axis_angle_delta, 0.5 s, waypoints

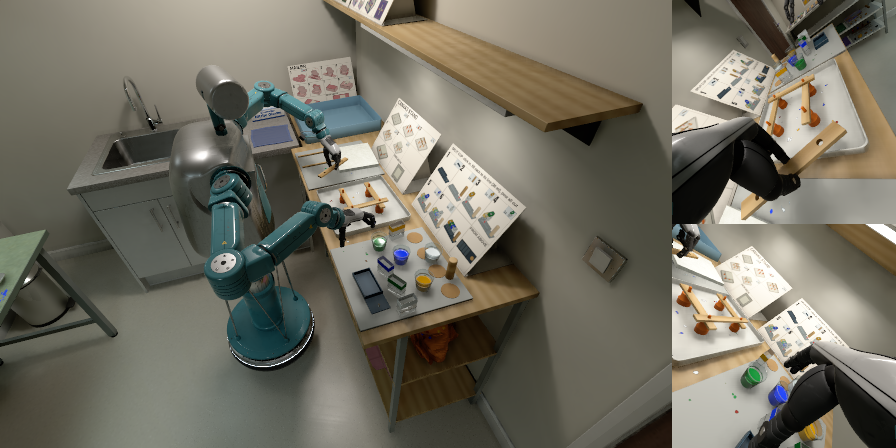R 403 -345 1072, 19 7 -98, 92 33 21, 96, tips 15 -12 123, 21 106 124, 4 106 125. L 464 187 1001, -1 1 -100, -57 82 1, 8, tips 15 -31 124, 15 -62 125, 7 -45 63. Base. Camera 169 -1118 1832, 16 73 -66, 96 -27 -6

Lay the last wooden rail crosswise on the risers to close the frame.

right position: 0.0 0.0 0.0; rotation: 0.94 0.13 0.32 0.1
left position: 4.2 -9.8 0.0; rotation: -0.02 -0.01 -1.00 22.5; gripper: 0.0; thumb: 0.1 -1.6 -0.5; index: 0.3 1.6 -0.5; middle: 0.0 0.0 0.0
base: 0.0 0.0 0.0
